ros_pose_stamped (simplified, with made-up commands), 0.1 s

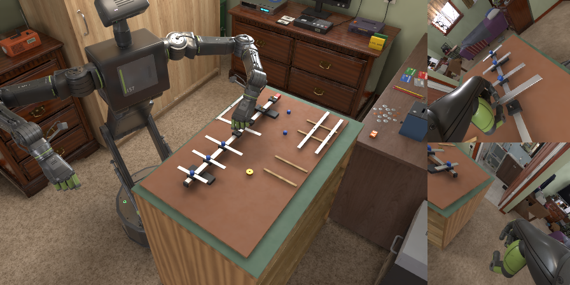R 350 -419 1014, 0 0 -100, 97 26 0, 15, tips 18 26 107, 17 68 107, 6 43 74, -10 40 66, -21 39 60. L 437 262 961, 1 0 -100, -33 94 0, 3, tips 18 -34 106, 18 -57 108, 6 -45 63, -11 -43 56, -22 -42 51. Base. Camera 1248 -443 1926, -59 41 -70, 60 80 -3
right_pose: {position: {x: 0.3503, y: -0.4191, z: 1.0136}, orientation: {x: -0.610, y: -0.793, z: 0.001, w: 0.002}}
right_gripper: {position: 0.0149}
right_thumb: {thumb_x: 0.0176, thumb_y: 0.0257, thumb_z: 0.1066}
right_index: {index_x: 0.0174, index_y: 0.0680, index_z: 0.1075}
right_middle: {middle_x: 0.0062, middle_y: 0.0433, middle_z: 0.0740}
right_ring: {ring_x: -0.0096, ring_y: 0.0403, ring_z: 0.0657}
right_little: {little_x: -0.0212, little_y: 0.0389, little_z: 0.0595}
left_pose: {position: {x: 0.4368, y: 0.2618, z: 0.9609}, orientation: {x: -0.166, y: 0.986, z: 0.000, w: 0.006}}
left_gripper: {position: 0.0026}
left_thumb: {thumb_x: 0.0175, thumb_y: -0.0336, thumb_z: 0.1063}
left_index: {index_x: 0.0184, index_y: -0.0573, index_z: 0.1081}
left_middle: {middle_x: 0.0063, middle_y: -0.0451, middle_z: 0.0625}
left_ring: {ring_x: -0.0105, ring_y: -0.0433, ring_z: 0.0555}
left_little: {little_x: -0.0220, little_y: -0.0420, little_z: 0.0506}
base: {forward: 0.0000, left: 0.0000, turn_left: 0.000}

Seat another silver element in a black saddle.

right_pose: {position: {x: 0.3505, y: -0.4193, z: 1.0135}, orientation: {x: -0.610, y: -0.793, z: 0.001, w: 0.002}}
right_gripper: {position: 0.0152}
right_thumb: {thumb_x: 0.0175, thumb_y: 0.0254, thumb_z: 0.1072}
right_index: {index_x: 0.0174, index_y: 0.0680, index_z: 0.1074}
right_middle: {middle_x: 0.0062, middle_y: 0.0434, middle_z: 0.0737}
right_ring: {ring_x: -0.0097, ring_y: 0.0400, ring_z: 0.0649}
right_little: {little_x: -0.0207, little_y: 0.0394, little_z: 0.0597}
left_pose: {position: {x: 0.4243, y: 0.2655, z: 0.9599}, orientation: {x: -0.125, y: 0.992, z: -0.001, w: 0.001}}
left_gripper: {position: 0.0000}
left_thumb: {thumb_x: 0.0179, thumb_y: -0.0393, thumb_z: 0.1032}
left_index: {index_x: 0.0197, index_y: -0.0503, index_z: 0.1042}
left_middle: {middle_x: 0.0063, middle_y: -0.0449, middle_z: 0.0632}
left_ring: {ring_x: -0.0103, ring_y: -0.0428, ring_z: 0.0556}
left_little: {little_x: -0.0213, little_y: -0.0411, little_z: 0.0514}
